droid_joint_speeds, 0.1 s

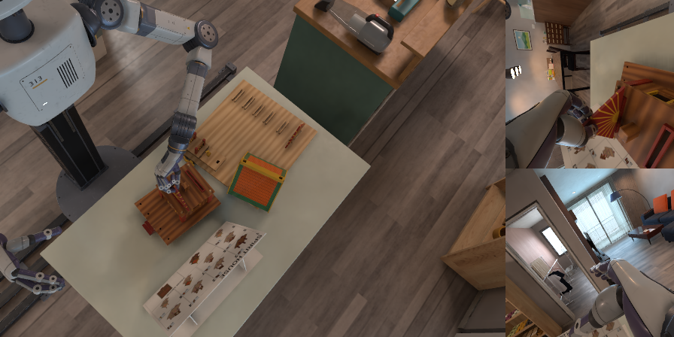R joints -2 67 26 135 -125 47 -79, 507 -299 619, 60 74 -30, 80 -58 14, 96, tips 15 -12 123, 21 106 124, 4 106 125, -13 107 122, -28 104 102. L joints 36 47 -64 114 62 -40 -77, 478 70 228, 67 -19 -72, 40 91 13, 0, tips 17 -43 123, 21 -60 125, 4 -56 122, -10 -40 66, -21 -39 59. Torso joints 903. Base. Camera 838 -230 1581, -15 36 -92, 76 64 13

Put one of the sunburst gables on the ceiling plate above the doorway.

[0.00, 0.00, 0.00, 0.00, 0.00, 0.00, 0.00, 0.00, 0.000, 0.000, 0.000, 0.000, 0.000, 0.000, 0.000, 0.000, 0.000, 0.000, 0.000, 0.000, 0.000, 0.000, 0.000, 0.00, 0.00, 0.00, 0.00, 0.00, 0.00, 0.00, 1.00, 0.009, 0.027, 0.003, 0.000, -0.048, 0.010, 0.002, -0.047, 0.019, 0.000, 0.000, 0.000, 0.000, 0.000, 0.000, 0.000, 0.000, 0.000, 0.00]
